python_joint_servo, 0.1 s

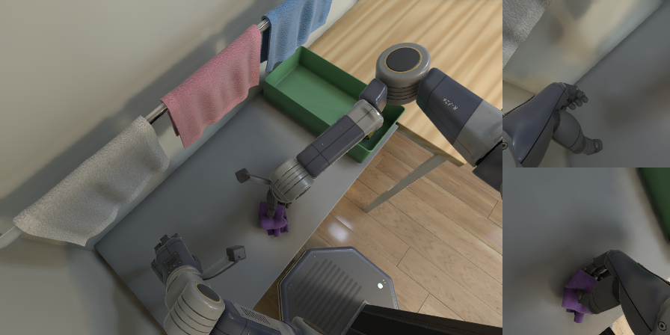R joints 15 78 -106 91 71 -76 141, 416 7 31, -21 47 -85, 46 -73 -52, 21, tips 16 32 123, 21 66 124, 4 70 124, -13 67 122, -28 69 109. L joints -6 20 19 115 5 -98 -17, 471 237 124, 0 0 -100, -100 9 0, 74, tips 15 -3 124, 21 -91 125, 4 -92 125, -13 -92 122, -28 -93 108. Torso joints 560. Camera 315 171 775, 28 -28 -92, -74 -67 -3
right.servo_j([0.262, 1.365, -1.858, 1.591, 1.232, -1.334, 2.468])
right.gripper.move(0.021)
right.move_thumb(0.016, 0.032, 0.123)
right.move_index(0.021, 0.066, 0.124)
right.move_middle(0.004, 0.070, 0.124)
right.move_ring(-0.013, 0.067, 0.122)
right.move_little(-0.028, 0.069, 0.109)
left.servo_j([-0.096, 0.344, 0.326, 2.008, 0.093, -1.713, -0.299])
left.gripper.move(0.074)
left.move_thumb(0.015, -0.003, 0.124)
left.move_index(0.021, -0.091, 0.125)
left.move_middle(0.004, -0.092, 0.125)
left.move_ring(-0.013, -0.092, 0.122)
left.move_little(-0.028, -0.093, 0.108)
torso.move(0.560)

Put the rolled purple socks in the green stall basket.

right.servo_j([0.262, 1.363, -1.859, 1.590, 1.230, -1.333, 2.469])
right.move_thumb(0.015, 0.031, 0.124)
right.move_index(0.021, 0.065, 0.124)
right.move_middle(0.004, 0.068, 0.124)
right.move_ring(-0.013, 0.064, 0.122)
right.move_little(-0.027, 0.065, 0.109)
left.move_index(0.021, -0.092, 0.125)
left.move_ring(-0.012, -0.092, 0.122)
